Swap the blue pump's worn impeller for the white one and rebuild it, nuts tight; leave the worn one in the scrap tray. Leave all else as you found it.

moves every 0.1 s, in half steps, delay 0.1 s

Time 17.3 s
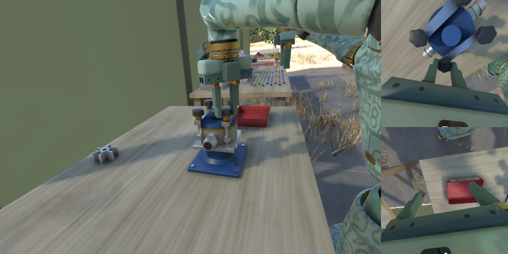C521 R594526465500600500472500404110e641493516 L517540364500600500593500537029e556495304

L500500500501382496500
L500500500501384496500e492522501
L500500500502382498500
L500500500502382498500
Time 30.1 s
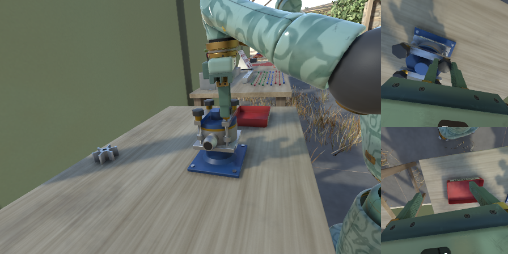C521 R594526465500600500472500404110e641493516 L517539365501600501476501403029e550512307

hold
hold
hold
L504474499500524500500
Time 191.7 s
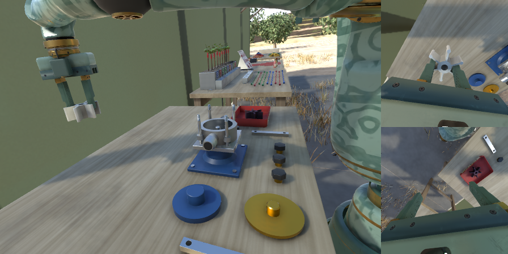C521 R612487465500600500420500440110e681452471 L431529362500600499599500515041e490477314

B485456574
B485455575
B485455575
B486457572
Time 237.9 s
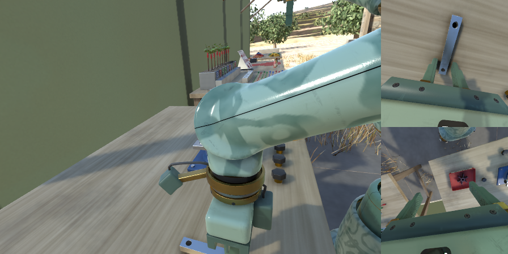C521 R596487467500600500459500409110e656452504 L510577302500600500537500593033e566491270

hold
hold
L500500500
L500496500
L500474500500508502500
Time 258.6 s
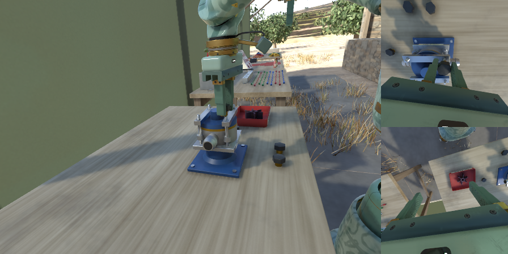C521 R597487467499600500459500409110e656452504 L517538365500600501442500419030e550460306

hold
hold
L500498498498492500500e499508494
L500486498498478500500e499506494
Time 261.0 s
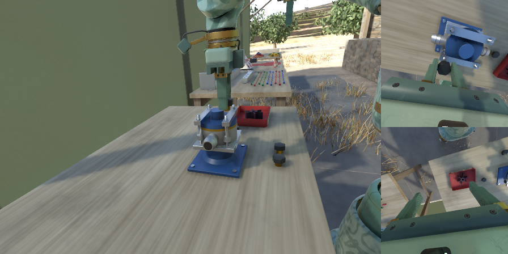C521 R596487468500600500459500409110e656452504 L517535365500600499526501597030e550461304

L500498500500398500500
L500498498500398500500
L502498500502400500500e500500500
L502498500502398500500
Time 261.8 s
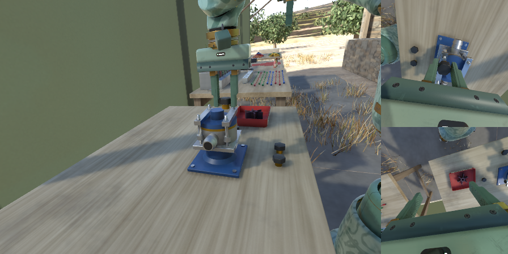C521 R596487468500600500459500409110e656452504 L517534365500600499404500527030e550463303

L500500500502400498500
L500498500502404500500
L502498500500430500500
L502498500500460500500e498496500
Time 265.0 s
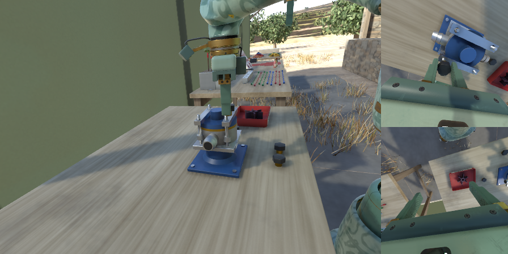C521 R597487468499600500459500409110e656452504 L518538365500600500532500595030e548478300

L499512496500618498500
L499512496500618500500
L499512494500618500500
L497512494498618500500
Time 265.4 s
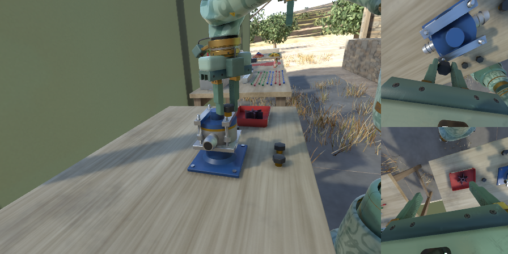C521 R597487468499600500459500409110e656452504 L518538364499600500597501524030e549475300

L497512496498618500500
L497512496498618498500
L498512498498620498500
L498512498500620500500
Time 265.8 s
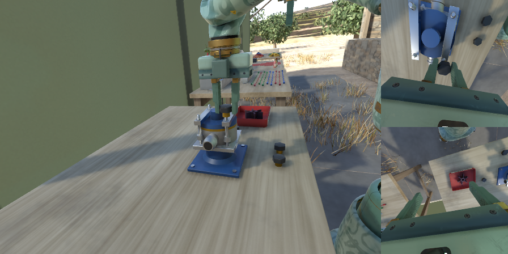C521 R597487467499600500459500409110e656452504 L517538364499600499586500448030e549472301

L498512498500620500500
L498512498498618498500
L498512498498612500500
L498512498498580500500
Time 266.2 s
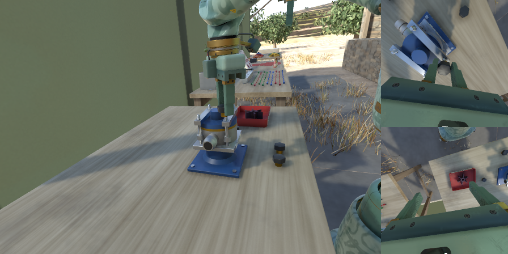C521 R597487468499600500459500409110e656452504 L517538364500600500513500401030e549470301

L500512498500546500500
L500512498500530500500
L500512498500528500500
L500512498498528498500
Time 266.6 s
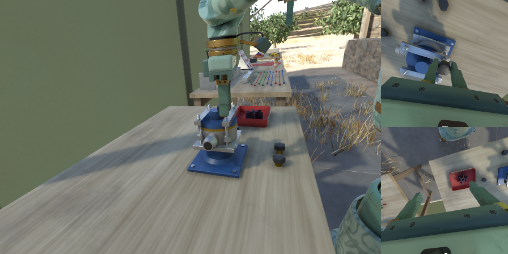C521 R597487468499600500459500409110e656452504 L517538364499600500470500405030e549469302

L500512498498528498500
L500512498500526500500
L504512501500528500500e501474510
L502512498500526500500e511430531
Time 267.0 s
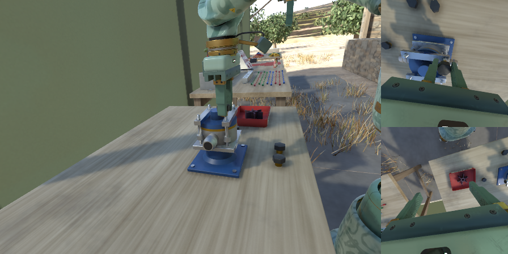C521 R597487467500600500459500409110e656452504 L517538365499600500449500414030e549466303

L499510496e508442529
hold
hold
hold
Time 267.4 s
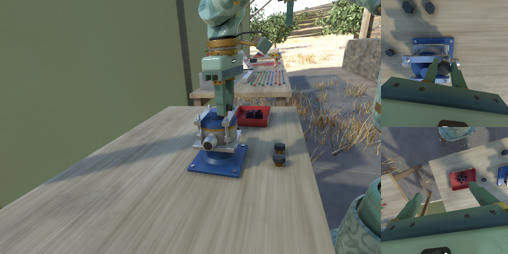C521 R597487468499600500459500409110e656452504 L517538365500600500442500419030e551458306

L500496498498492500500e499508494
L502484498498478500500e499506494
L502482500500446500500e501504492
L502490500502416500500e499504496
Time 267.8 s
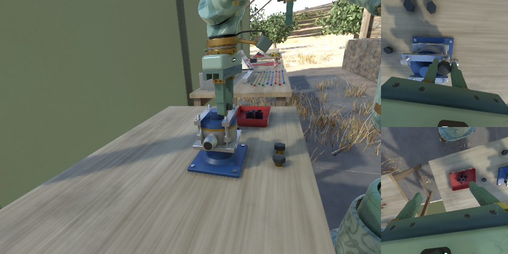C521 R596487468500600500459500409110e656452504 L517537364500600499448499414030e551459305

L500498500502404500500e500502498
L500498500502400500500
L502498500500398500500
L502498500500398498500
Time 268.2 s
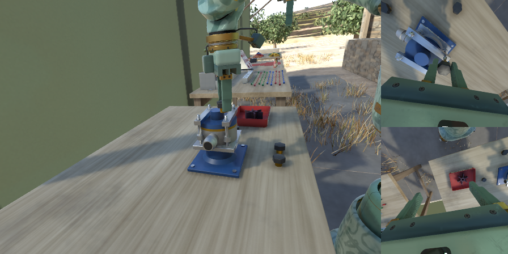C521 R596487468500600500459500409110e656452504 L517536365500600500515500401030e551460305

L500498500502400500500
L500498500502400500500
L502498500500400500500
L502498500500398500500
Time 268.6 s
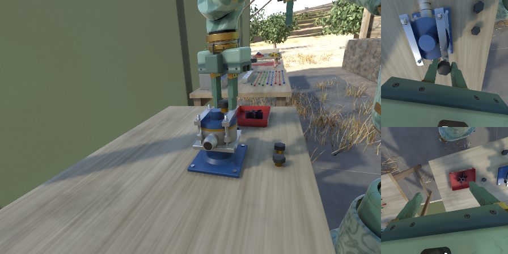C521 R596487468500600500459500409110e656452504 L517536365500600500580500440030e550461304

L502498500500398500500e500500500
L500498500500398500500
L500498500500400500500
L502498500500400500500
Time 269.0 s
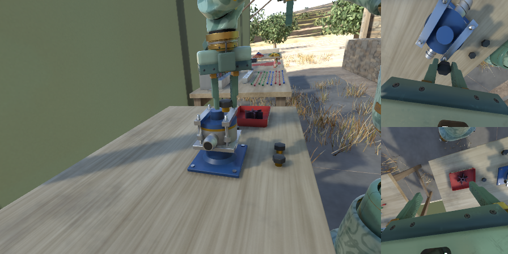C521 R596487468500600500459500409110e656452504 L517535365500600499599500514030e550461304

L502498500500400500500
L502498500500400500500
L500498500500398500500e502498498
L500498500500398500500
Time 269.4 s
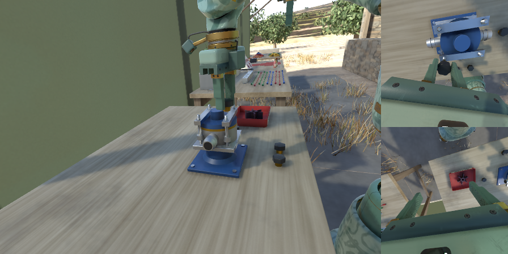C521 R596487468500600500459500409110e656452504 L517535365500600499561501579030e550462304

L502496500500400500500
L502498498500400500500
L500498500500398500500
L500498500500398500500
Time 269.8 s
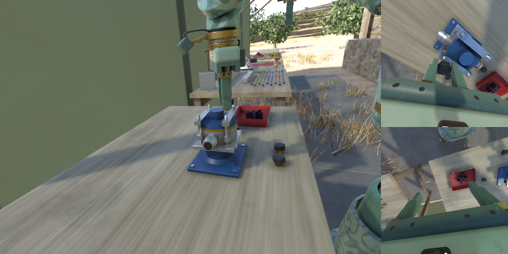C521 R596487468500600500459500409110e656452504 L517535365500600499488501599030e550463303

L502498500500400500500
L502498500500400500500
L502498498500398500500e499504496
L500498500500398500500
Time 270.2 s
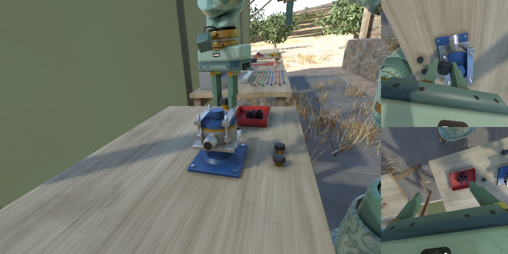C521 R596487468500600500459500409110e656452504 L517535365500600499422501562030e550465303

L500498500500398500500
L502498500500400500500
L502498500502400500500e501502494
L502498500502404500500
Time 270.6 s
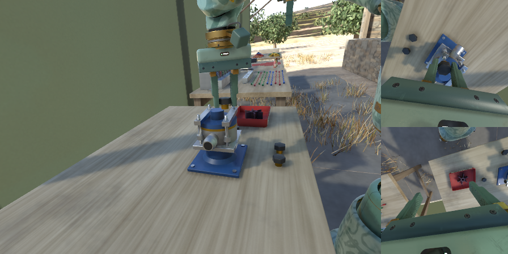C521 R596487468500600500459500409110e656452504 L517534365500600499401500490030e549466302

L502498500500428500500
L500500500500454500500
L502500502500466500500e495534495
L502500502500468500500e492584487
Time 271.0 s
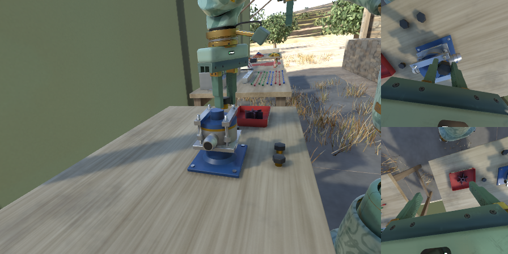C521 R596487468500600500459500409110e656452504 L517534365500600499421500438030e549467302

L500500498500468500500e493608493
L499500494500474500500e498582498
L501500496500488500500
L502498500500498500500
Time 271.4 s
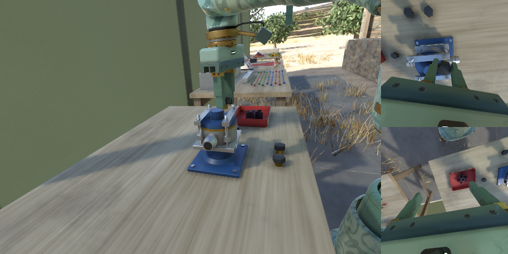C521 R596487467500600500459500409110e656452504 L517534365500600499437500422030e548485300

hold
L500500500500500500500
L500508500
L498520500500498500500
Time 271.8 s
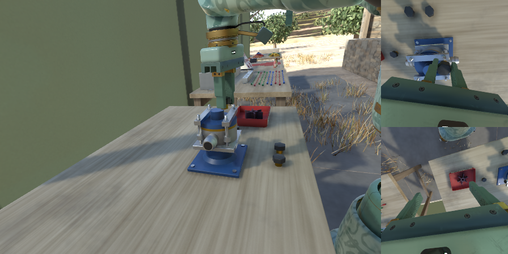C521 R596487468500600500459500409110e656452504 L517534365500600499438500421030e548486300

L498524498e502524500
L500524498e502528502
L502518500500526500500
L502514502500574500500
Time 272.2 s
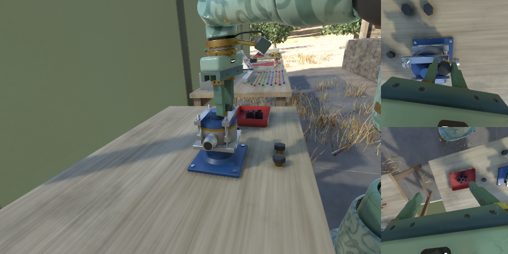C521 R596487468500600500459500409110e656452504 L516538364500600500439500421030e548490301

L502514500498606500500
L500514500498616500500
L502514498498620498500
L502514498498620500500
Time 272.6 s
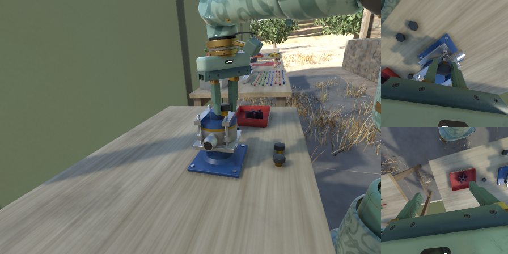C521 R597487468500600500459500409110e656452504 L516538365499600500402499478030e548487301

L502514498500618500500
L501514496498618500500
L501514496498620500500
L501514496498618500500
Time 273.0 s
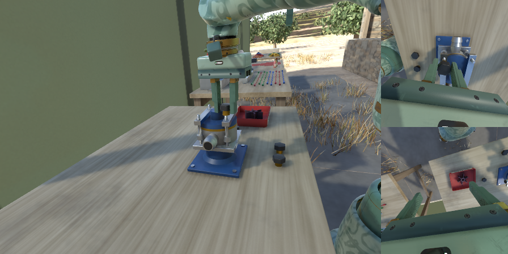C521 R597487468499600500459500409110e656452504 L517538365500600500422500563030e548483301

L501514496498618500500
L501514496500618500500
L501514496500620498500
L499514494498620500500
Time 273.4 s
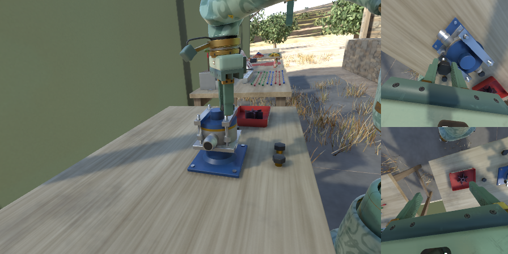C521 R597487468499600500459500409110e656452504 L517538365499600500500500600030e548479300

L499514494498618500500
L499514494500618500500
L499514496500618500500
L499512494498618500500
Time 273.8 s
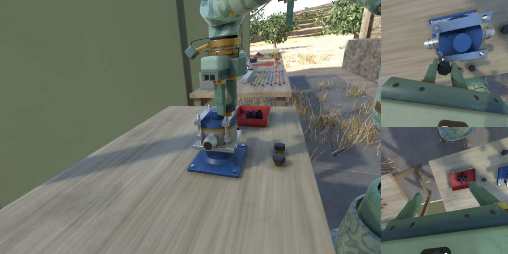C521 R597487468499600500459500409110e656452504 L517538365500600500578500562030e548476300

L497512496498620498500
L497512496500618498500
L497512496500618500500
L499512496498618500500
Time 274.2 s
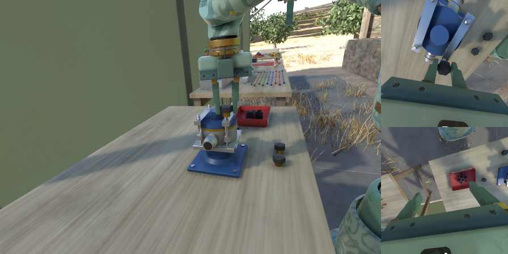C521 R597487468499600500459500409110e656452504 L517538364500600500598500478030e549473301

L500512498498620500500
L500512498498618498500
L497512496498618498500
L497512496500618500500
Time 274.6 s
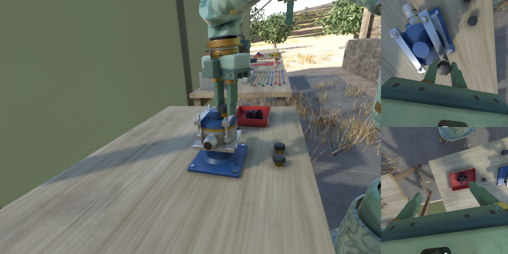C521 R597487468499600500459500409110e656452504 L517538364500600500543500410030e549471301

L500512498500598500500
L500512498498560500500
L500512498498534500500
L500512498498528498500
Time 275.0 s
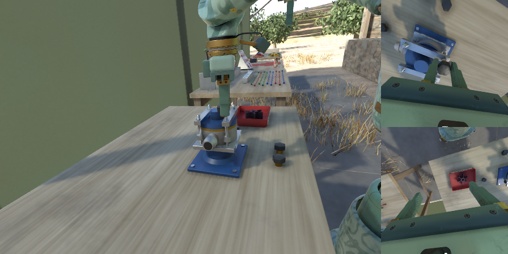C521 R597487468499600500459500409110e656452504 L517538364500600500476500403030e549469302

L502512498500526498500
L502512498500526500500
L502512498498526500500
L501512496498526498500
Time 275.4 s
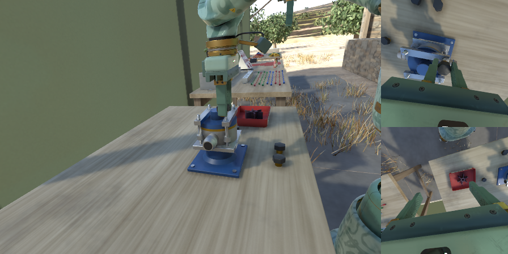C521 R597487468500600500459500409110e656452504 L516538364499600500458500409030e549469302

Re500500500 L504514501500526498500e503466518
L502512498500520498500e511424535
Le508446529
L499512494498502500500
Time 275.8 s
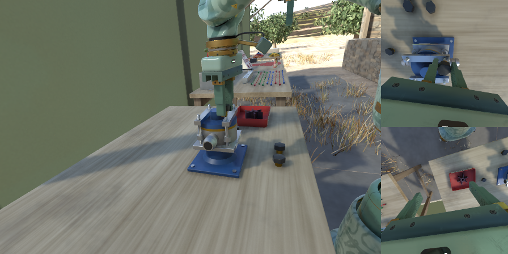C521 R597487467499600500459500409110e656452504 L516539365500600501442500418030e550460306

L499512494498500500500
hold
L499508496498498500500
L502494498498490500500e499504496
